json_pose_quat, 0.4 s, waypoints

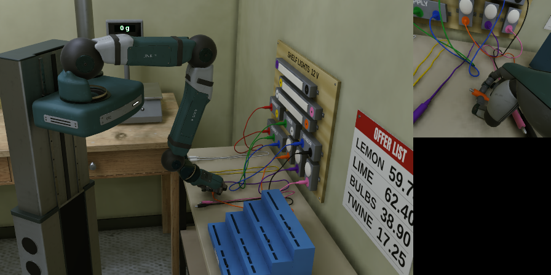R 325 319 4, -10 49 -87, 98 21 0, 0, tips 18 35 106, 20 56 108, 7 45 63. Base. Camera 879 -1002 854, -37 83 -41, 91 41 2
{"arm": {"position": [0.325, 0.319, 0.004], "rotation": [0.200, -0.607, -0.751, -0.164], "gripper": 0.000, "thumb": [0.018, 0.035, 0.106], "index": [0.020, 0.056, 0.108], "middle": [0.007, 0.045, 0.063]}, "base": [0.000, 0.000, 0.000]}

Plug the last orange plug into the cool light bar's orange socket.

{"arm": {"position": [0.327, 0.331, -0.003], "rotation": [0.272, -0.635, -0.677, -0.254], "thumb": [0.019, 0.042, 0.103], "index": [0.021, 0.048, 0.104]}}
